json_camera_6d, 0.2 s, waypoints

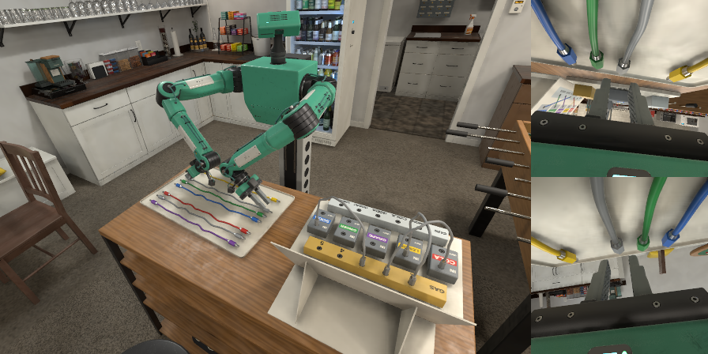R -374 -15 1332, -63 27 73, -56 50 -66, 26. L -3 110 1112, 69 73 -3, 56 -50 66, 25. Base. Camera 775, -5 -82 -57
{"right": {"position": [-0.374, -0.015, 1.332], "rotation": [0.542, 0.825, 0.159, -0.559, 0.496, -0.665], "gripper": 0.026}, "left": {"position": [-0.003, 0.110, 1.112], "rotation": [-0.467, 0.470, 0.749, 0.559, -0.499, 0.662], "gripper": 0.025}, "base": [0.000, 0.000, 0.000]}

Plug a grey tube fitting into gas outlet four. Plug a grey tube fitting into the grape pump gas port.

{"right": {"position": [-0.374, -0.002, 1.341], "rotation": [0.542, 0.825, 0.159, -0.559, 0.495, -0.665], "gripper": 0.026}, "left": {"position": [-0.002, 0.124, 1.122], "rotation": [-0.467, 0.469, 0.750, 0.560, -0.500, 0.661], "gripper": 0.025}, "base": [0.000, 0.000, 0.000]}
